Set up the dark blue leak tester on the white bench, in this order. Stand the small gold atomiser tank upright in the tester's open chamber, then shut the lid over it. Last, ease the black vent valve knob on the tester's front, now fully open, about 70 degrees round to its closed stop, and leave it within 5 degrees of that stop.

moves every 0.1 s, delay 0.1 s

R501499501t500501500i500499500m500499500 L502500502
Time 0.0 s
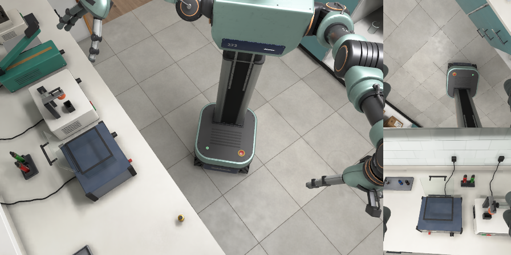C564 R421652387445567451435502576126t500425646i512574647m488574647e438641489 L592679291500600500401500516126t500575645i512426647m488426647e604646366

R502501500500499500500t500509500i500491500m500491500
R504505497500498500500t500512500i500488500m500488500
R506512491500496500500t500511500i500489500m500489500 L501499503
R507520486500494500500t500508499i500490499m500490499
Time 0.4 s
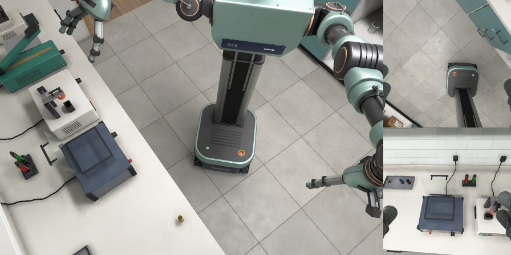C564 R423655385446567449432502573109t500436646i512562647m488562647e436643487 L592679291500600501401500516126t500575645i512426647m488426647e604647365

R509527480500492500500t500506500i500489500m500489500
R512534474500490499500t500506500i500489500m500489500
R514539471500489499500t500506500i500488500m500488500
R515542470500489500500t500507500i500489500m500489500
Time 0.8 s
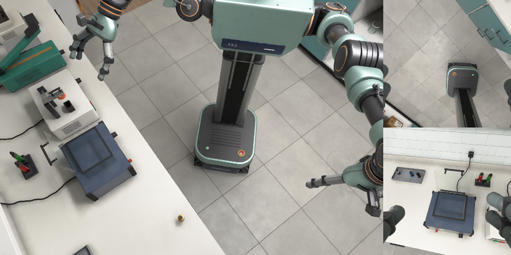C564 R426667375454568443424502565091t500443646i512551647m488551647e429651480 L591678292500600500401500516126t500575645i512426647m488426647e604646366

R514542472500490500500t500508500i500489500m500489500
R516544473499490499500t500508500i500488500m500488500e482560461
R515543475499491499500t500509500i500488500m500488500e488564462
R515543476499492500500t500509500i500490500m500490500e497567465
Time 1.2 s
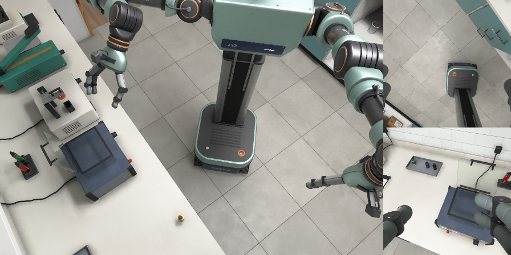C564 R434689360465568435414504551065t500453646i512535647m488535647e418681461 L591679291500600501401500516126t500575645i512426647m488426647e604647366

R516543476499491500500t500509500i500495500m500495500e505569466
R518544476499490500500t500511500i500497500m500497500e513572469 Le500500499
R518543476499490500500t500508500
R519543476499489500500t500508498i500491498m500491498
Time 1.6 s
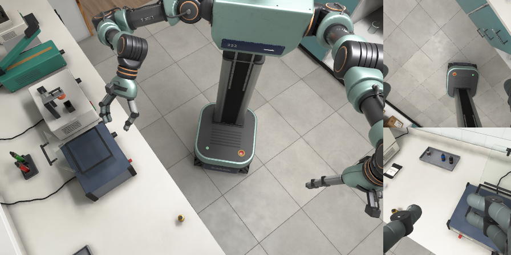C564 R441709348475567430407504538048t500465646i512530647m488530647e423710449 L591678291500600500401500516126t500575645i512426647m488426647e604646366

R520543477499489500500t500503500i500499500m500499500
R522544476499488500500t500508499i500495499m500495499 L502500503
R523543476499488500500t500501501i500503501m500503501
R523542477498488500500
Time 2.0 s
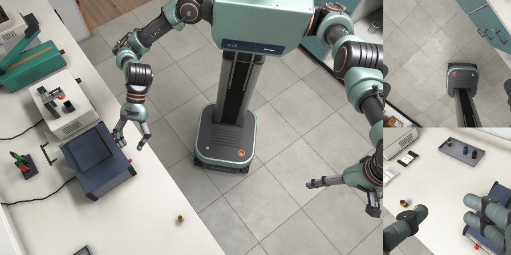C564 R450728337488566426402505521037t500472645i512526646m488526646e439735442 L591679291500600500401500516126t500575645i512426647m488426647e604647365

R523543478498488500500t500498500
R524543478498488500500
R525541478498489501500
R525543477499489501500
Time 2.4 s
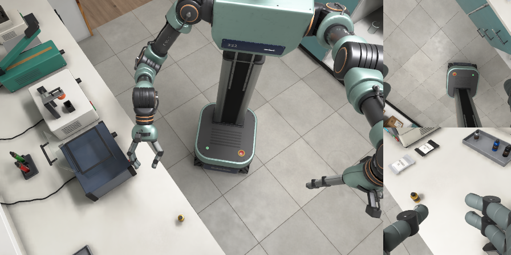C564 R459745328500564424400505505042t500470645i512528647m488528647e452747441 L591678291500600500401500516126t500575645i512426647m488426647e604647365

R526542477499488501500
R526542478498488502500
R526540479498489502500
R526539480498490502500
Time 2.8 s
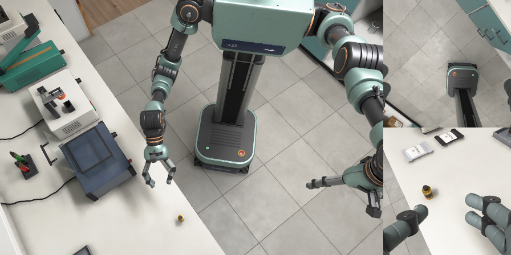C564 R473767316513563423401503485042t500470645i512528647m488528647e474757435 L592679291500600501401500516126t500575645i512426647m488426647e604647365

R523534483498491501500
R519529487499492501500
R514521491499494501500
R510513494499497501500
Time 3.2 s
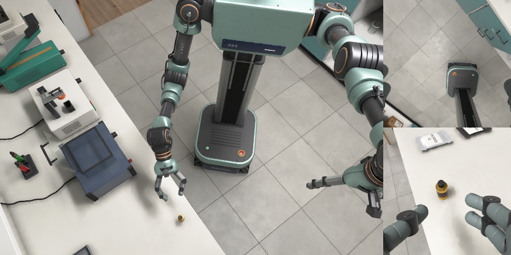C564 R481780309521562424404500473042t500470645i512528647m488528647e482758431 L592679291500600501401500516126t500575645i512426647m488426647e604647365

R506506497499498501500
R502501500500499500500
hold
R500499501
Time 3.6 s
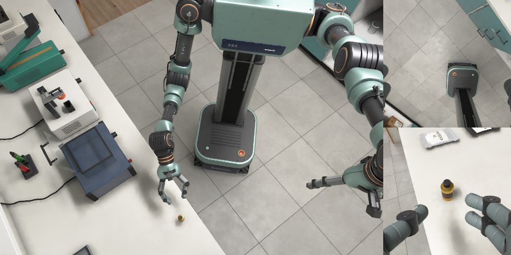C564 R483782308522562424404500472042t500470645i512528647m488528647e484758430 L592678291500600501401500516126t500575645i512426647m488426647e604647365

hold
R501501499
R502504494
R504510487
R507515480
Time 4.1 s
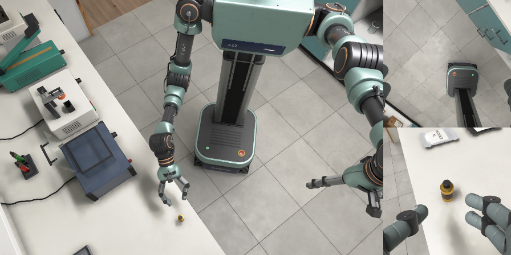C564 R484785305522562424404500472042t500470645i512528647m488528647e485757427 L592678291500600500401500516126t500575645i512426647m488426647e604647365

R508518477
R507516478
R505513482
R505511486
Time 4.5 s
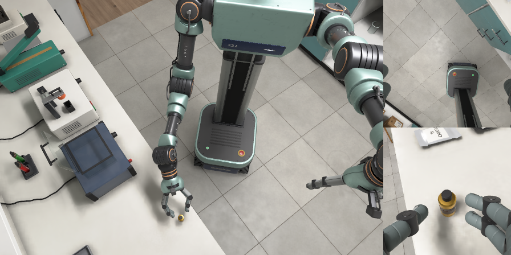C564 R487792296522562425404500472042t500470645i512528647m488528647e488754420 L592679291500600501401500516126t500575645i512426647m488426647e604647365

R504508490
R502505494
R501502497
R501500499
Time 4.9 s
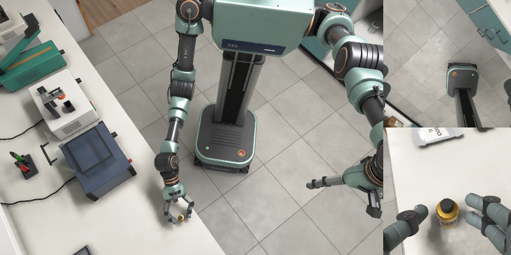C564 R488796291522562425404500472042t500470645i512528647m488528647e489751414 L592678291500600501401500516126t500575645i512426647m488426647e604647365

hold
hold
Rt500504501i500494500m500494500
hold
Rt500505500i500494500m500494500
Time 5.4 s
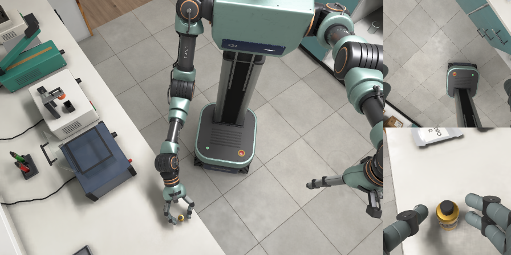C564 R488796291522562424404500472038t500471646i512526647m488526647e489751414 L592678291500600501401500516126t500575645i512426647m488426647e604647365

Rt500506500i500494500m500494500
Rt500506500i500494500m500494500
Rt500506500i500494500m500494500
Rt500506500i500494500m500494500
